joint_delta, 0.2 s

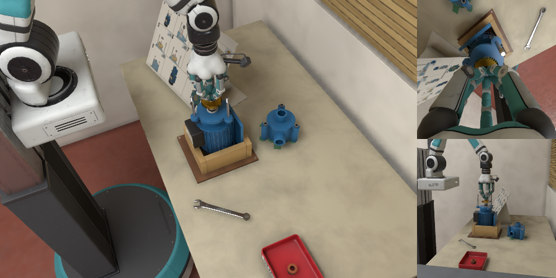R joints 13 14 129 0 37 165, 449 -93 260, 0 0 -100, -100 -3 0, 7, tips 0 -11 147, 12 -4 147, 7 9 147, -7 8 146, -12 -4 147. Torso joints 750. Base. Camera 230 -786 973, 17 60 -78, 93 -37 -8

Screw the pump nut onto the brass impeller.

R503503500508498515493t500503499i498501499m497497497r502495498l501501500 B500500500
